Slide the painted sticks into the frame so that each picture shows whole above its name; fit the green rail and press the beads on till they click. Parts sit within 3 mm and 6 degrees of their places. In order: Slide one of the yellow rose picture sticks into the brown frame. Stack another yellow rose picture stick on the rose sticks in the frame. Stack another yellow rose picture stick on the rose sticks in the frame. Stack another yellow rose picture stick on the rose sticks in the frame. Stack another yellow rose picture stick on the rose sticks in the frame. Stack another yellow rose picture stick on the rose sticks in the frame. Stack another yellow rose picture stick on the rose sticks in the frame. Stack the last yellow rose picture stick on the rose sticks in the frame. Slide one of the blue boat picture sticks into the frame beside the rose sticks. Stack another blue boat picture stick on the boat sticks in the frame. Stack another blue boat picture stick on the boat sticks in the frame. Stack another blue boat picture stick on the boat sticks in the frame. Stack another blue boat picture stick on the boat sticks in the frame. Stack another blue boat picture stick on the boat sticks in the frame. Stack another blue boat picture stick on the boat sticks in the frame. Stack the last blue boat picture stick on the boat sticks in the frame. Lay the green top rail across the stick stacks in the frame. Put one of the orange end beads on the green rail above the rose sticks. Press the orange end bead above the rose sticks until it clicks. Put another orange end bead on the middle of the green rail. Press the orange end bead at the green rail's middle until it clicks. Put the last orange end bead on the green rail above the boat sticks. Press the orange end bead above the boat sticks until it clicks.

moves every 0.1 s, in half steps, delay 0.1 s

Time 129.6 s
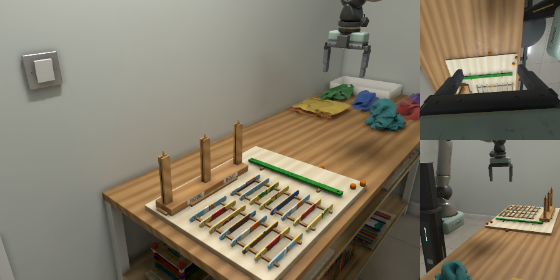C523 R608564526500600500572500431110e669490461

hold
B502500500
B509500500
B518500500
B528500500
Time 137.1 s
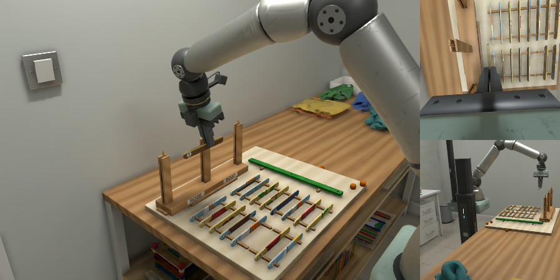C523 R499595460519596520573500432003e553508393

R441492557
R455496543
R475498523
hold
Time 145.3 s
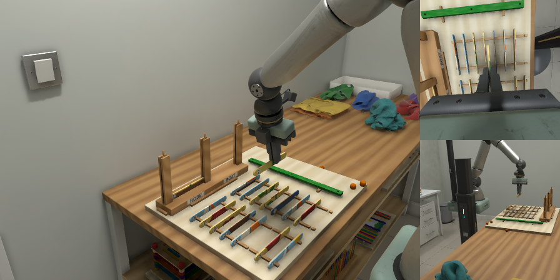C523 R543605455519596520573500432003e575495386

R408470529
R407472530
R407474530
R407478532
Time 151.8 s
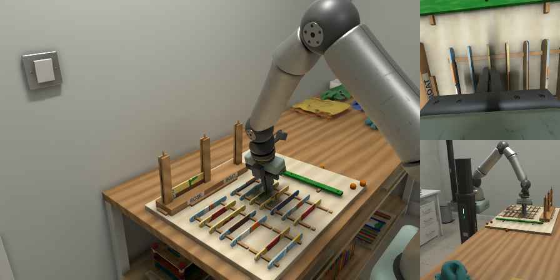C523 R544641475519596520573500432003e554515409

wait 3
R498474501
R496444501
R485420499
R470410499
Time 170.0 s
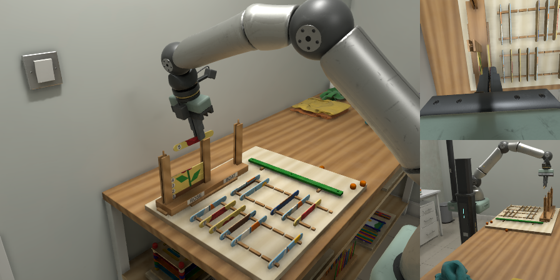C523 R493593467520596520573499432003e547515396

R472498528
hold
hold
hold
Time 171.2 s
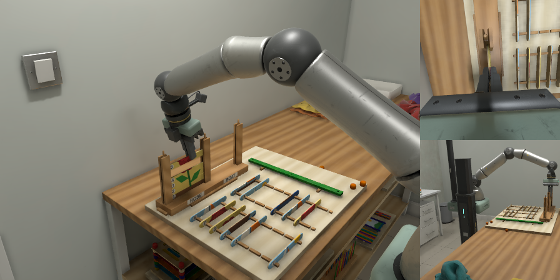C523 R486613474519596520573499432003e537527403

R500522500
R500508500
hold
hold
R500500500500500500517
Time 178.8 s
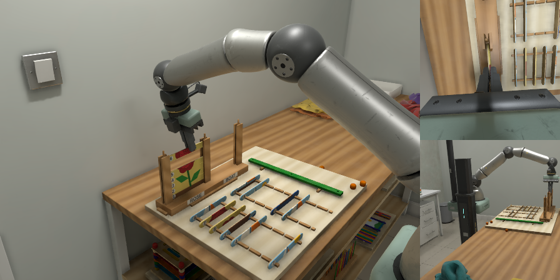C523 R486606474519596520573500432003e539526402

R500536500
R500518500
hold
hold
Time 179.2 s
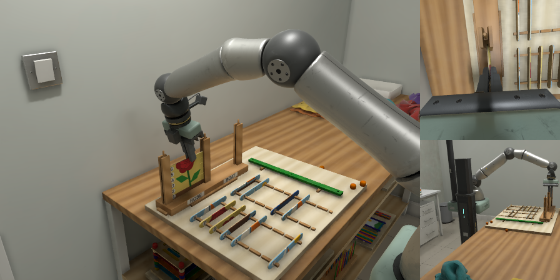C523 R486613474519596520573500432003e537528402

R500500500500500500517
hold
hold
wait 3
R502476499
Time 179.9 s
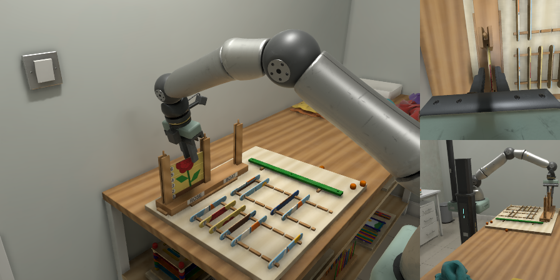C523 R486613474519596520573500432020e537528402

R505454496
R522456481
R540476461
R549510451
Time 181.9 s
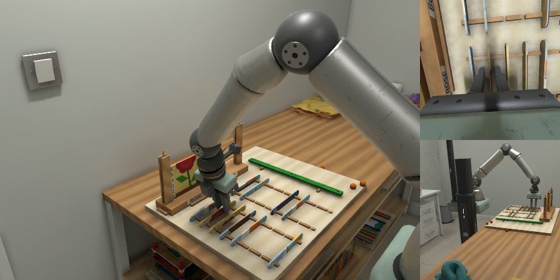C523 R508640450519596520573500432020e539519390

hold
hold
R500500500500500500480
hold
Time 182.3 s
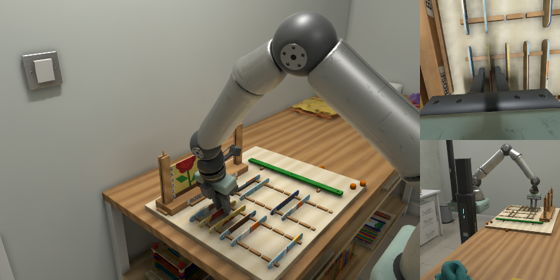C523 R508641450519596520573500432017e539520391

hold
hold
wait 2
R500470500
R498438501
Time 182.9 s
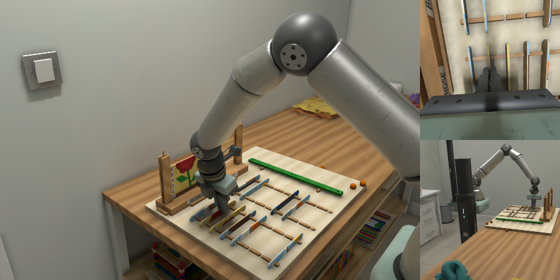C523 R508641450519596520573500432003e539520391

R492414507
R485402517
R478398526
R470402533
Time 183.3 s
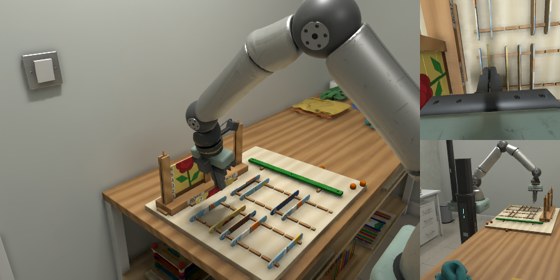C523 R506621453519596520573500432003e546513388

R460408541
R454414546
R448426555
R443436559
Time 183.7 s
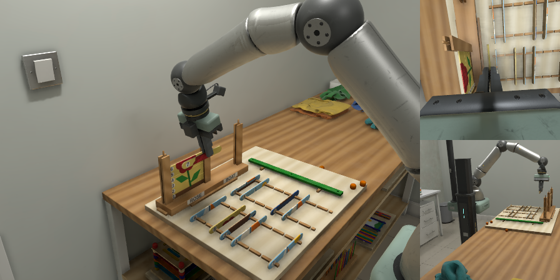C523 R497600462519596520573500432003e548512391

R446460555
R456480547
R475494529
hold
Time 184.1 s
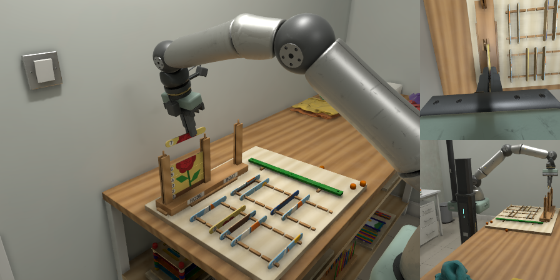C523 R486592473519596520573499432003e541521400

hold
hold
R498520501
R498540501
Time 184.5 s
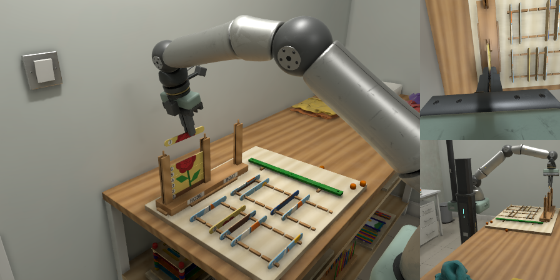C523 R486592474519596520573500432003e541523401

R500552500
R499554498
R499550498
R500542500
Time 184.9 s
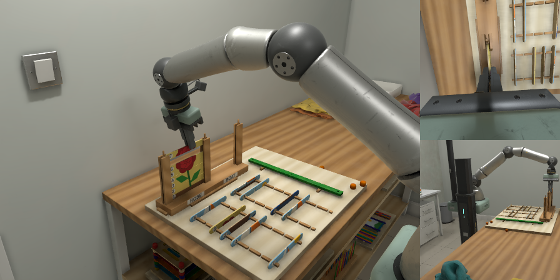C523 R486604473519596520573500432003e539525402

R500522500
hold
hold
R500500500500500500517
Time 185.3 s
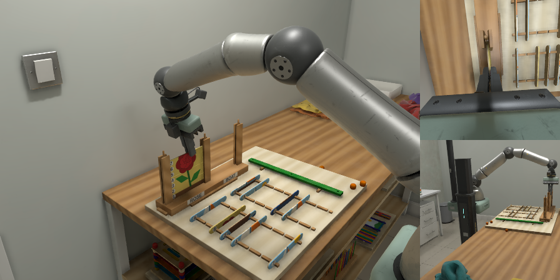C523 R486608473519596520573500432003e538527402

hold
hold
hold
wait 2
R502478499
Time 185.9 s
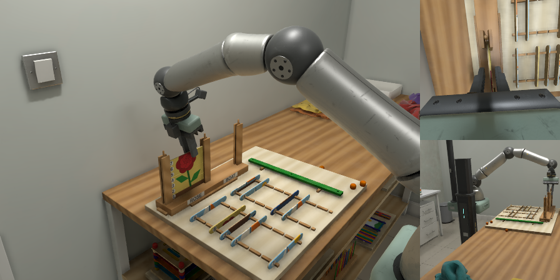C523 R486608474519596520573500432020e538526402

R505456496
R521452481
R539468463
R549504451e529450454
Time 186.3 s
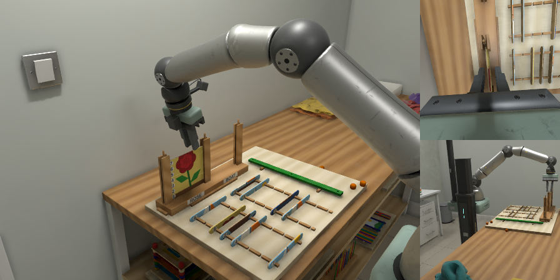C523 R487602473519596520573500432020e541522400

R551540450
R549562451
R548566451
R545566450
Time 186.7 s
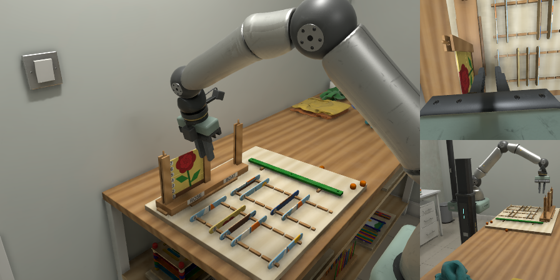C523 R499608461519596520573500432020e546513391

R544568453
R544568453
R543568455
R535558463
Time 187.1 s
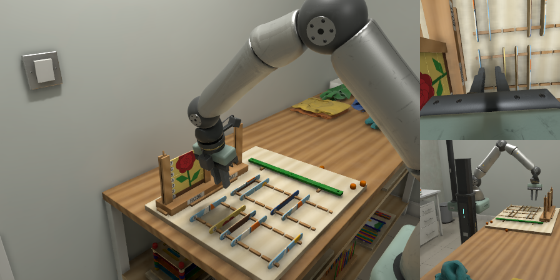C523 R508621452519596520573500432020e547511387

R524544473
R512522487
R504506494
hold
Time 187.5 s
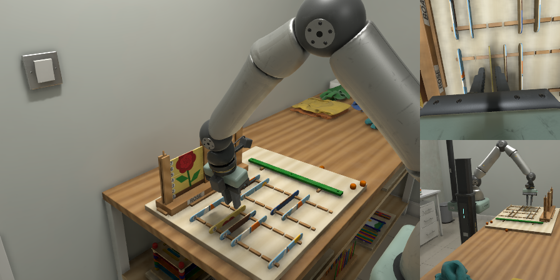C523 R515632444519596520573500432020e546512386

hold
hold
hold
R499526503
R501550502
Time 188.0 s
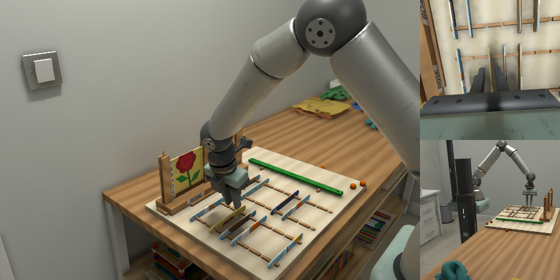C523 R515633444519596520573500432020e546511385

R500544500
R500522500
hold
R500502500
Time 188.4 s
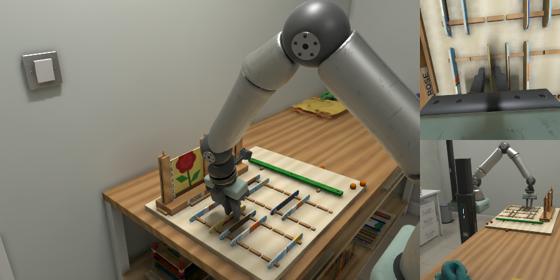C523 R515641444519596520573500432020e542516387

R500500500500500500480
R500500500
hold
hold
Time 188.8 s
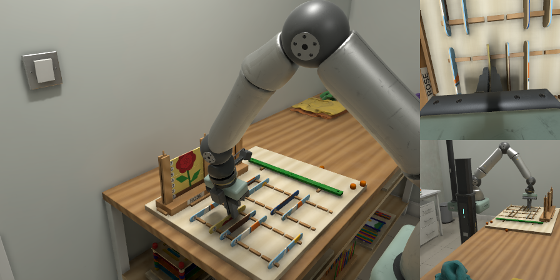C523 R515641444519596520573500432003e542516388

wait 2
R500474500
R499446503
R492422507
R484410515
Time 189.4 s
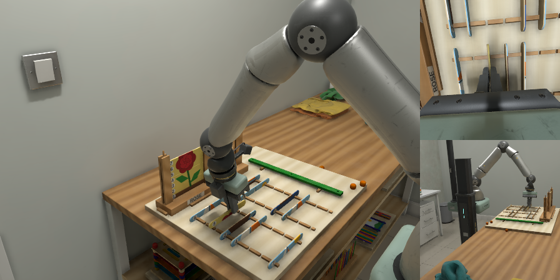C523 R515637444519596520573500432003e545513386

R475406525
R468410534
R460418541
R455424545
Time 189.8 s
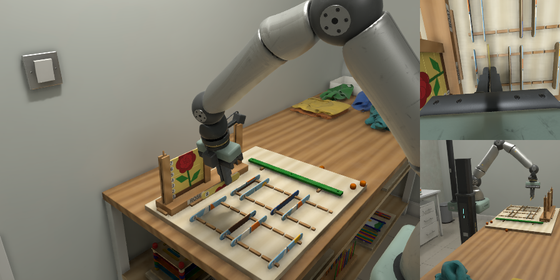C523 R509615450519596520573500432003e552507386

R449430552
R445436556
R442446559
R440458562
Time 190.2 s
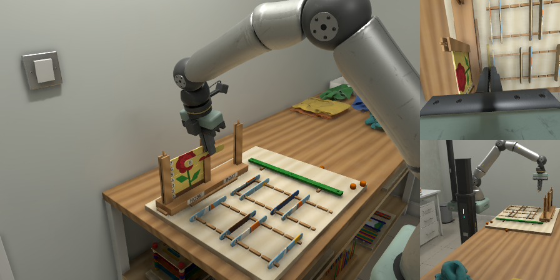C523 R499599461519596520573500432003e549511391

R445476556
R457490545
R477498524
R492500507
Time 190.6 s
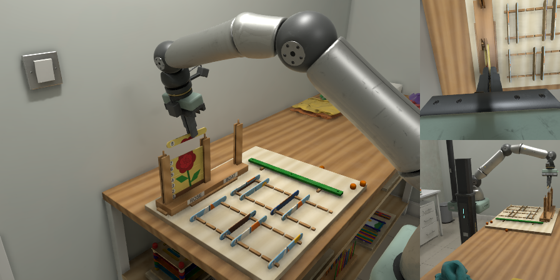C523 R487592473519596520573499432003e541522400

hold
hold
R500516500
R500530500
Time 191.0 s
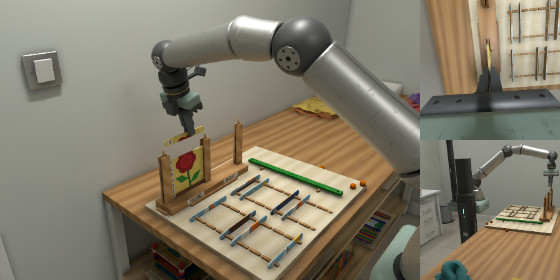C523 R486592474519596520573500432003e541523401

R500538500
R500538500
R500534500
R500528500e492508495
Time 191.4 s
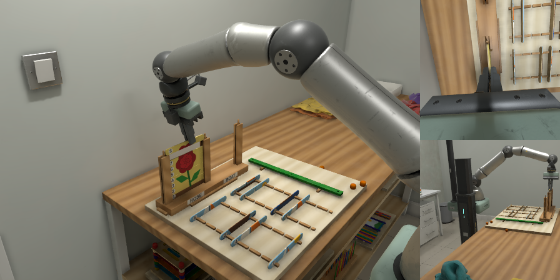C523 R486599474519596520573500432003e539524402

R500516500
hold
hold
hold
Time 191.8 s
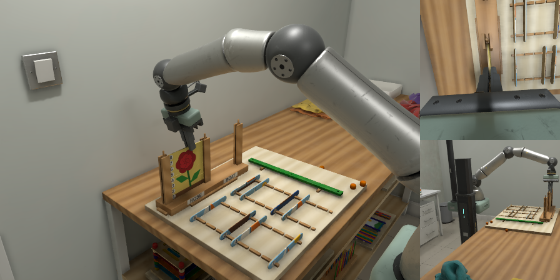C523 R486604474519596520573500432003e538526401

R500500500500498500517
hold
hold
hold
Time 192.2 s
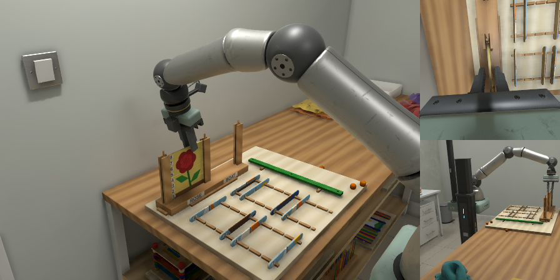C523 R486604474519596520574500432020e538525401

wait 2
R502476499
R507454497
R536458494
R565482490
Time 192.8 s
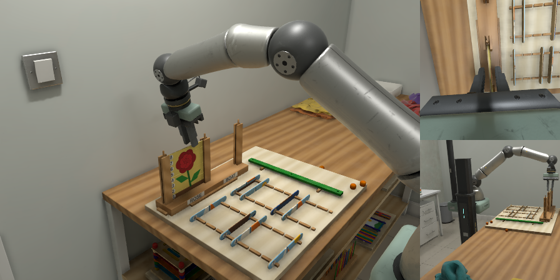C523 R487599473519596520574500433020e540523400

R581512488
R585538486
R586550488
R586550488
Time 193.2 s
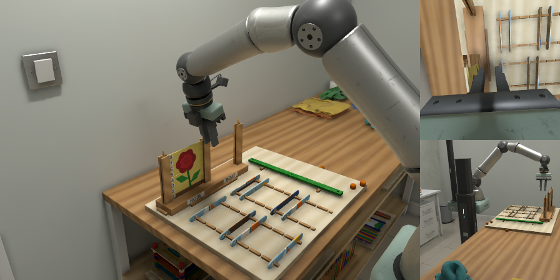C523 R503601471518596520574500433020e549513396

R583550487500502500500
R583550487
R583550487
R583550487
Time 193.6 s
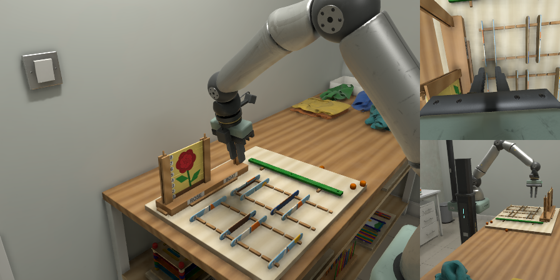C523 R519611469518596520573500432020e555507394

R585550486
R585548486
R585548486
R581548488
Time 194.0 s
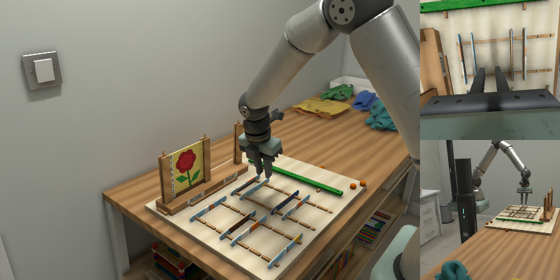C523 R541623465518596520573500432020e560505395

R569540490
R551528493
R528514495
hold
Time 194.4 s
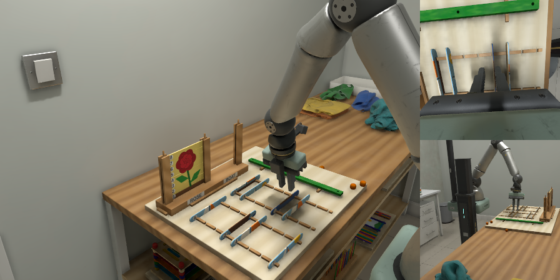C523 R556632463519596520573500432020e562504398

hold
hold
hold
R500528500
R500550500
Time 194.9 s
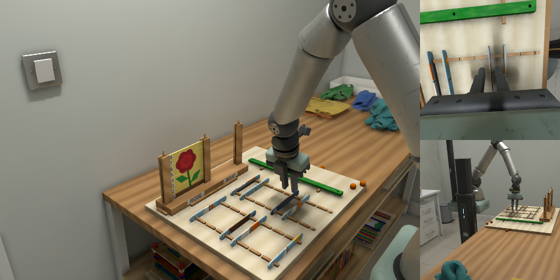C523 R557632463519596520573500432020e562504399

R500544500
R502522499
R500508500
hold
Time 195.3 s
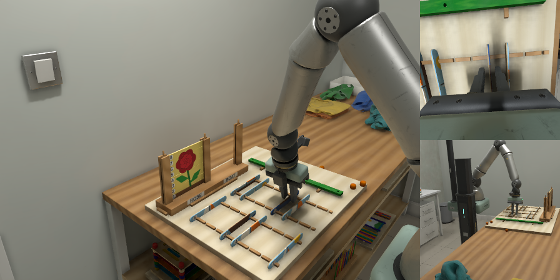C523 R557641463519596520573500432020e558509403

R500500500
R500500500500500500480
hold
hold
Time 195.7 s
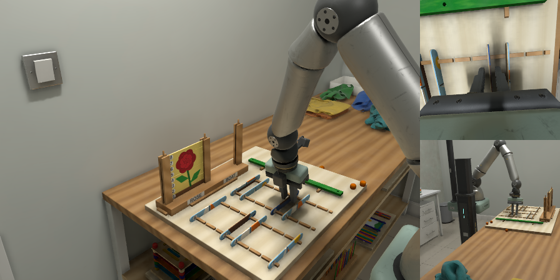C523 R557641463519596520573500432008e558509403

hold
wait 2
R500474500
R497444503
R487420511
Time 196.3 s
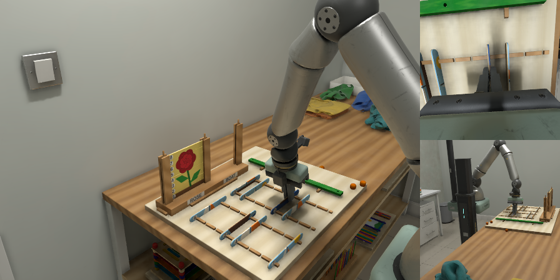C523 R557639463519596520573500432003e559508402

R476410522
R464410533e522480474
R454416542
R445424547
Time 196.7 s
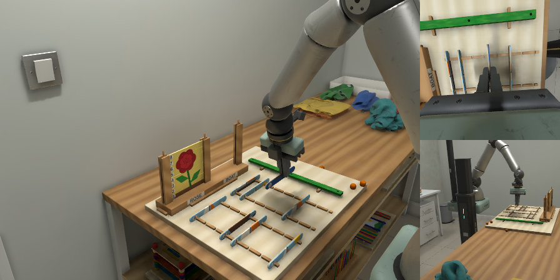C523 R553622467518596520573500432003e566501395

R441430553
R438440556
R435446560
R432450563
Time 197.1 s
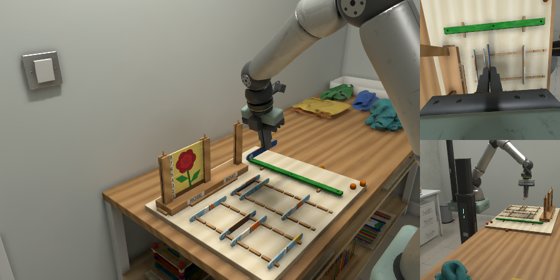C523 R539604479519596520573500432003e564503397

R430458564
R427466565
R427474565
R436486557
